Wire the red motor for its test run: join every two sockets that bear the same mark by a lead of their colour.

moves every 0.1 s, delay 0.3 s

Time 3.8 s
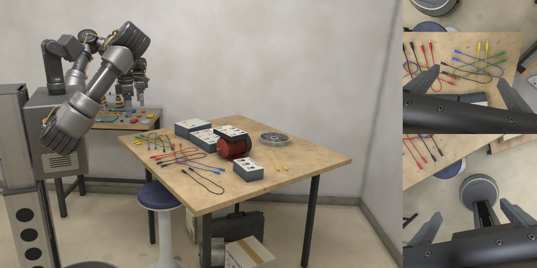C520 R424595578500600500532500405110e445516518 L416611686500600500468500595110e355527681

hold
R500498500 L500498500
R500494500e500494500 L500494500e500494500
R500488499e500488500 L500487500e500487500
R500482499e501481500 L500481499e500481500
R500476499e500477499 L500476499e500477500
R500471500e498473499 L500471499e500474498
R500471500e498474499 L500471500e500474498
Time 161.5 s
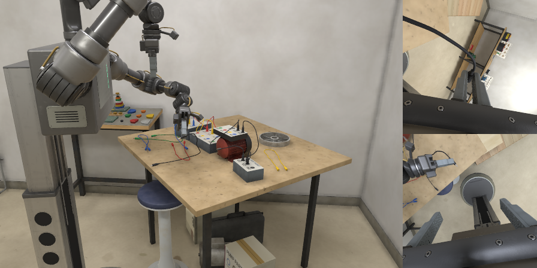C520 R458549551500600500511500401110e466471488 L485615566507544411512411457010e434581671

L512460484497505480500
L513459483497504479500
L513459482497503479500
L514460482498501479500e517488493
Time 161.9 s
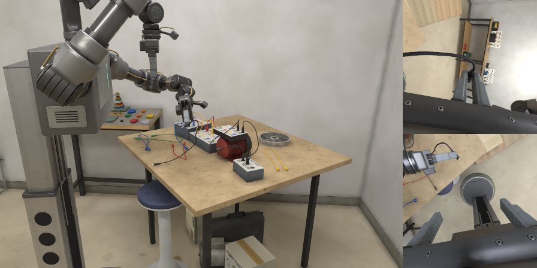C520 R458549551500600500511500401110e466471488 L489600560508537407484409463010e439579670

L515460482499499479500e517489492
L518461483499496480500e516492491
L523465486499492481500e515494490
L531475493501488484500e512496492
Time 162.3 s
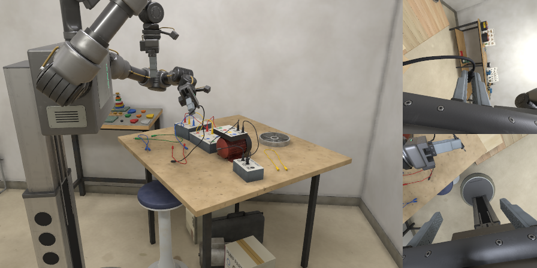C520 R458549551500600500511500401110e466471488 L494584553513531406457416467010e446575667

L538486501502484488500e509498493
L540500510504481493500
L539510514505480495500
L537515517506479497500
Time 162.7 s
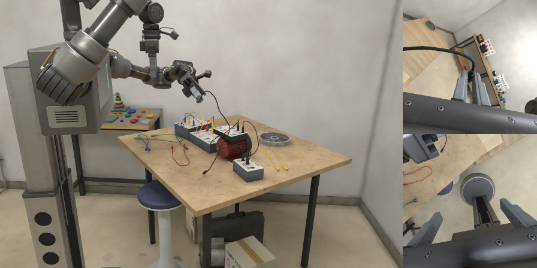C520 R458549551500600500511500401110e466471488 L503571548529525408441429462010e452572663

L536517516506479497500
L534518516507479498500
L532519515507479499500
L530521515507479500500
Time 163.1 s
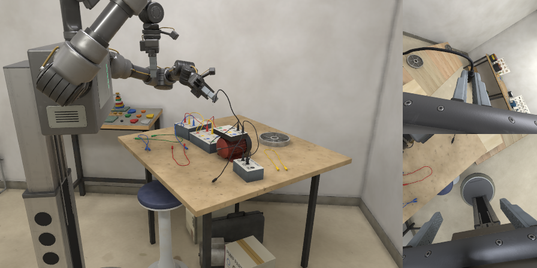C520 R458549551500600500511500401110e466471488 L518573553553527420447437443010e453573661

L529523514507479501500
L527525514507479501500
L525527513507480502500
L522528512508480503500
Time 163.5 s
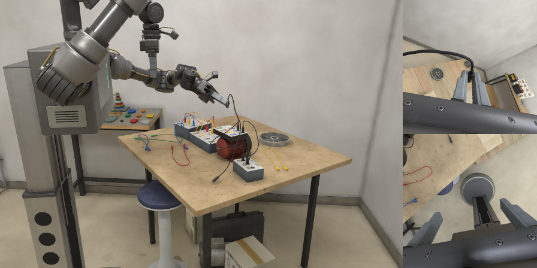C520 R458549551500600500511500401110e466471488 L531580559573533440465443426010e456576657

L520529512508480504500
L517530511509480504500
L516532510509481505500
L514533509510481505500
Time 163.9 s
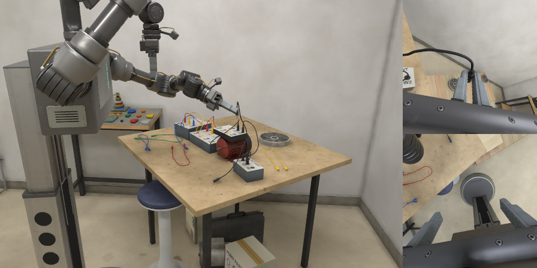C520 R458549551500600500511500401110e466471488 L541590564585539465488451414010e460580650

L513533509510482505500
L512533510511482505500
L512532510511482505500
L513533510512482505500
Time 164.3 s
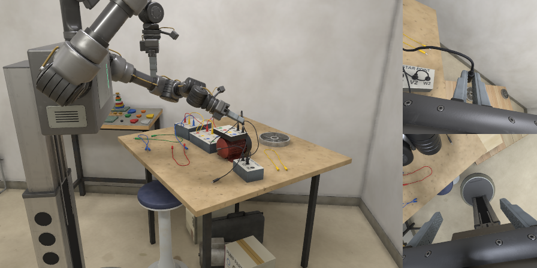C520 R458549551500600500511500401110e466471488 L547602569588547493514461409010e465584639

L513535509512483504500
L515537509513483504500
L516540508513484504500
L520544506512485504500
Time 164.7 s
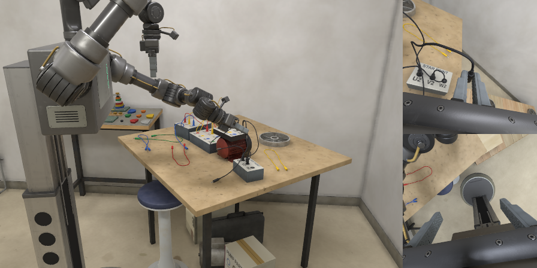C520 R458549551500600500511500401110e466471488 L552615572583552521538476410010e470586626

L523547503511488503500
L522544500507492501500
L519535498
L511520498501499500500
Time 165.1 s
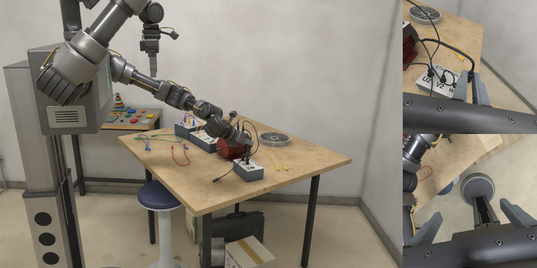C520 R458549551500600500511500401110e466471488 L559630576572550548558494419010e475585609

L505509499
hold
L500500500499501500500
hold
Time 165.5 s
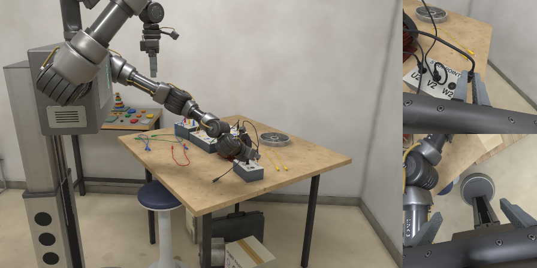C520 R458549551500600500510500401110e466471488 L566644576568547557564500423010e476585590

hold
hold
L495504508499500501500
L491508516498500503500
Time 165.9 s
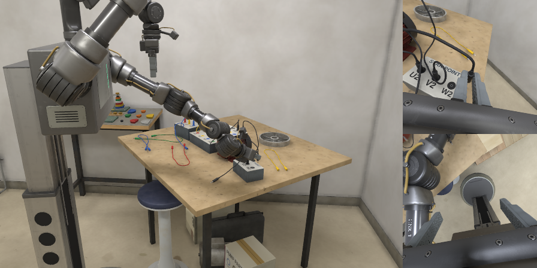C520 R458549551500600500511500401110e466471488 L566645576568547556564500423010e476585590

L489511521497500504500
L490510518497500504500
L493511511
L497510504
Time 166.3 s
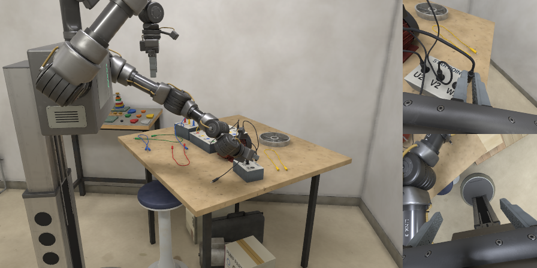C520 R458549551500600500510500401110e466471488 L564647579567550555563500423010e476586594

L500510500
L500509500
L500509500
L501508501
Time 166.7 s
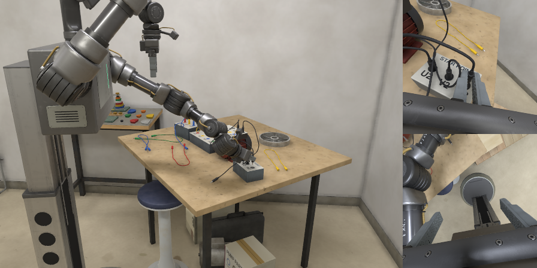C520 R458549551500600500511500401110e466471488 L562651583566553554563500423010e475588600

L501506501
L501506501
L500508500
L500513500
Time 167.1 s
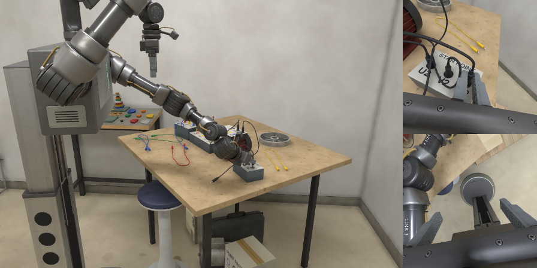C520 R458549551500600500511500401110e466471488 L563654584566552554564500423010e475589597

L500520500
L501521501
L501518501
hold
